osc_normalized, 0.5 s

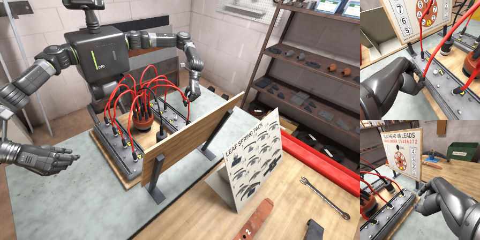R 582 -367 261, -22 66 -72, 94 33 1, 14, tips 15 27 125, 15 68 125, 6 43 74, -10 41 66, -21 39 59. L 500 246 148, -19 -44 -88, -96 28 7, 2, tips 15 -34 123, 16 -59 124, 7 -45 63, -10 -42 56, -22 -41 51. Base. Camera 1071 -338 764, -52 51 -68, 66 75 5

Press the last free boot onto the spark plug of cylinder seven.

[0.002, -0.001, -0.001, 0.000, 0.000, 0.000, 0.72, 0.000, 0.000, 0.000, 0.000, 0.000, 0.000, 0.000, 0.000, 0.000, 0.000, 0.000, 0.000, 0.000, 0.000, 0.000, 0.080, -0.400, 0.035, -0.444, 0.027, -0.081, 1.00, 0.000, 0.000, 0.000, 0.000, 0.000, 0.000, 0.000, 0.000, 0.000, 0.000, 0.000, 0.000, 0.000, 0.000, 0.000, 0.000, 0.000, 0.000]
